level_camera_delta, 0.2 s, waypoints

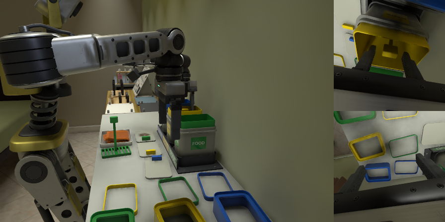R 4 205 578, 0 100 0, -26 0 96, 110. L 78 276 1008, 6 96 -27, 98 0 22, 58. Base. Camera 457, 0 27 96, 100 0 0

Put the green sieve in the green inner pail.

R478503536500500500500 L491469516 B500500500
